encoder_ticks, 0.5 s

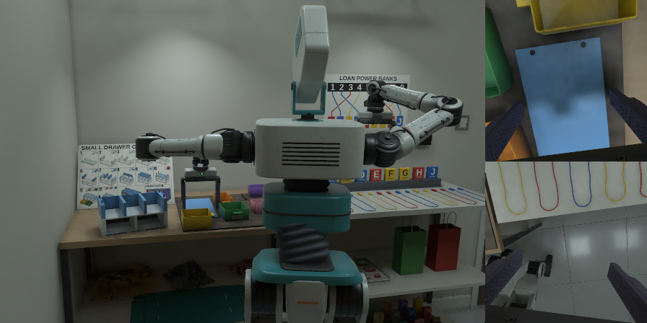R joints 128 57 -105 101 -66 103 -136, 420 -300 1138, 0 0 -100, 0 -100 0, 128. L joints 72 77 -81 109 -99 82 -131, 413 402 894, 5 2 -100, -28 96 0, 128. Torso joints 386. Base. Camera -1283 133 1416, 98 5 -19, 6 -100 1
3508,2695,853,3199,1293,3221,504,128,2873,2923,1129,3288,924,2980,553,128,386,0,0,2048

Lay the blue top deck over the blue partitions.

3508,2695,853,3199,1293,3221,504,128,2863,2920,1125,3284,917,2967,553,88,386,0,0,2048
